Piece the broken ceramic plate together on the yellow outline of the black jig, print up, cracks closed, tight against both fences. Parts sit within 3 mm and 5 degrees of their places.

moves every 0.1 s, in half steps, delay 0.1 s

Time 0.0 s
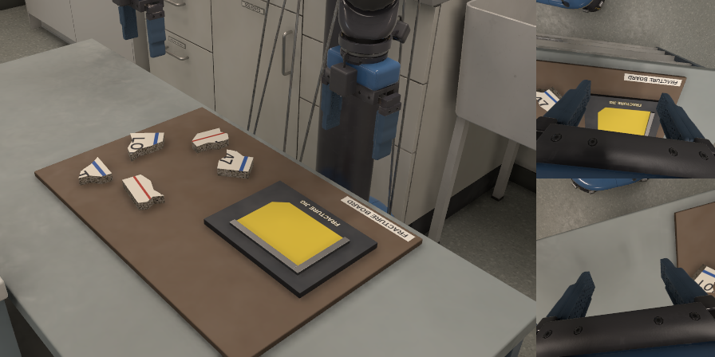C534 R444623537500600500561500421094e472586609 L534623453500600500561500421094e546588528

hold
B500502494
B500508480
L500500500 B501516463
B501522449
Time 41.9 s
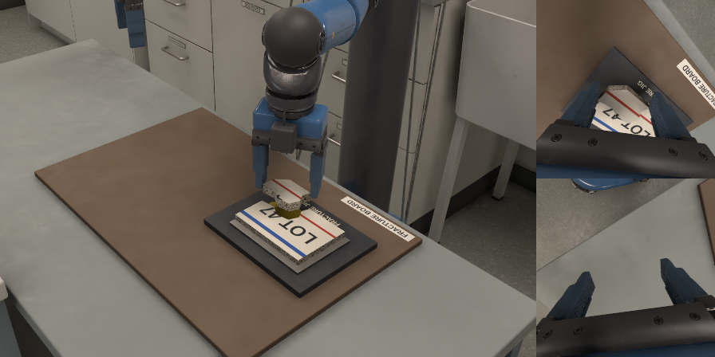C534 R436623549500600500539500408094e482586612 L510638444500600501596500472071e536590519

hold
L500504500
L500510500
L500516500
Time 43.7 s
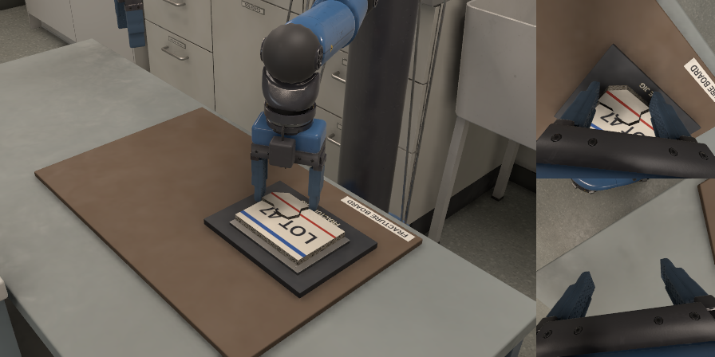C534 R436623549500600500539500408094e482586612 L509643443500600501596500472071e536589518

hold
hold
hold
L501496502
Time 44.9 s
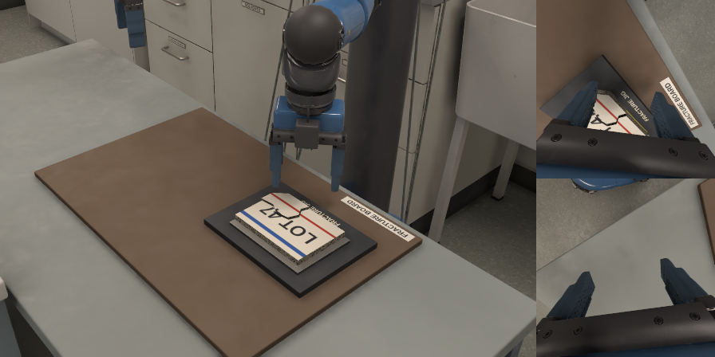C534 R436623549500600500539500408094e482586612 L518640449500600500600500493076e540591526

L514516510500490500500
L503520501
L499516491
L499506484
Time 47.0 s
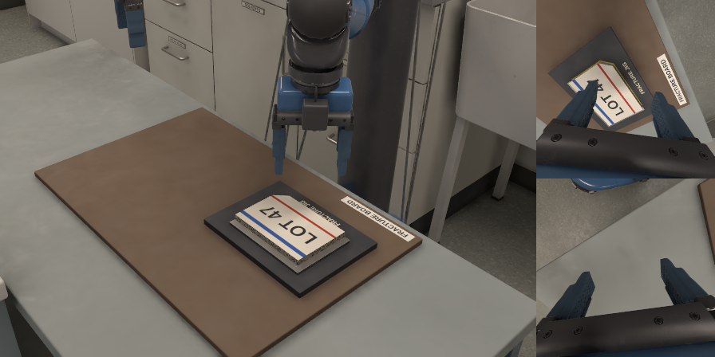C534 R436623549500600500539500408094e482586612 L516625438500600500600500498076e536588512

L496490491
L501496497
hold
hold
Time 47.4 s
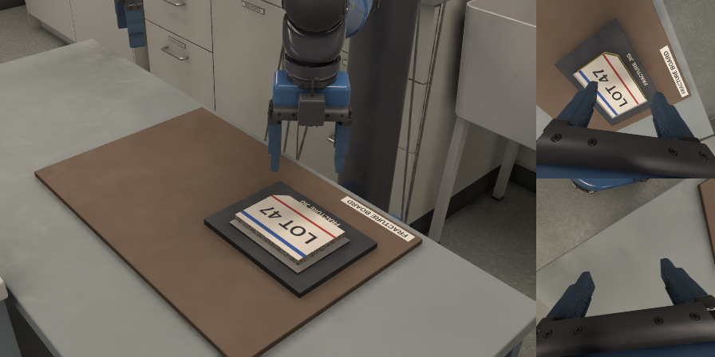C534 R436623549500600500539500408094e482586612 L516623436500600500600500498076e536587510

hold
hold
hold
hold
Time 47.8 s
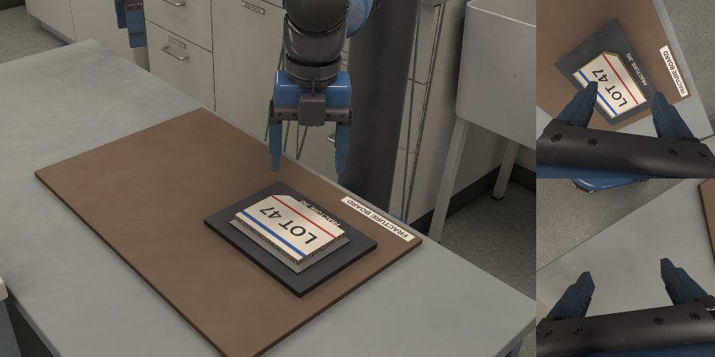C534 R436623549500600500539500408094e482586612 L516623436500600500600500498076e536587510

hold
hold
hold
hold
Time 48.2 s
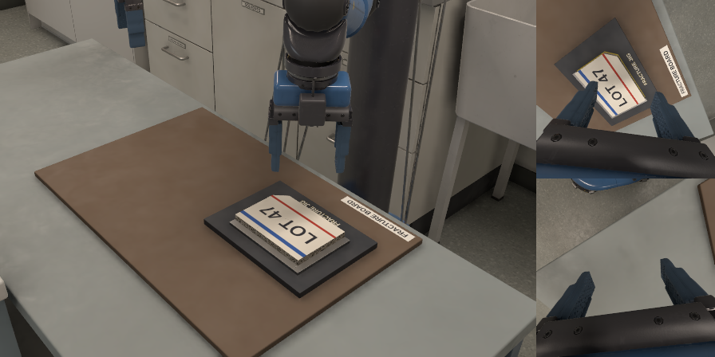C534 R436623549500600500539500408094e482586612 L516623436500600500600500498076e536587510

done
